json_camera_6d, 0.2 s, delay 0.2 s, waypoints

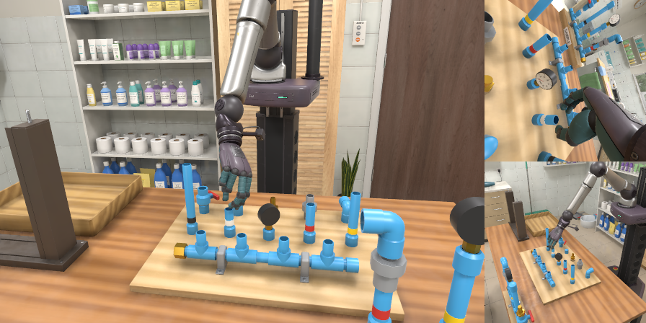R -30 95 852, -31 94 15, 49 29 -82, 32, tips 16 25 124, 23 72 125, 6 72 124, -10 40 65, -21 39 59. Base. Camera 1243, -3 -94 -35
{"arm": {"position": [-0.030, 0.095, 0.852], "rotation": [0.815, 0.176, 0.552, 0.492, 0.295, -0.819], "gripper": 0.032, "thumb": [0.016, 0.025, 0.124], "index": [0.023, 0.072, 0.125], "middle": [0.006, 0.072, 0.124], "ring": [-0.010, 0.040, 0.065], "little": [-0.021, 0.039, 0.059]}, "base": [0.000, 0.000, 0.000]}

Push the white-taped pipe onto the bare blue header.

{"arm": {"position": [-0.030, 0.098, 0.854], "rotation": [0.815, 0.178, 0.552, 0.492, 0.293, -0.820], "gripper": 0.041, "thumb": [0.015, 0.021, 0.124], "index": [0.023, 0.073, 0.125], "middle": [0.007, 0.073, 0.125], "ring": [-0.010, 0.040, 0.066], "little": [-0.021, 0.038, 0.060]}, "base": [-0.001, 0.000, 0.000]}
